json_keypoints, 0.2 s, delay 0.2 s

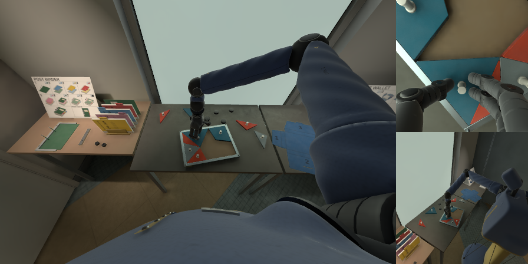R 662 -64 42, -1 0 -100, -83 55 1, 26, tips 0 -26 176, 15 21 178, -15 24 178. Base. Camera 132 -13 771, 60 -6 -80, -11 -99 0
{"arm": {"points": [663.0, -64.9, 162.3, 681.4, -77.1, 42.1, 643.0, -51.6, 42.4], "thumb": [0.0, -26.0, 176.3], "index": [15.2, 20.6, 177.6], "middle": [-15.2, 24.4, 177.6]}, "base": [0.0, 0.0, 0.000]}

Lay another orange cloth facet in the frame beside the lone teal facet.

{"arm": {"points": [669.0, -59.0, 197.1, 686.1, -70.4, 77.0, 650.2, -46.6, 77.3], "thumb": [0.0, -24.2, 176.3], "index": [15.2, 21.8, 178.4], "middle": [-15.2, 21.8, 177.7]}}
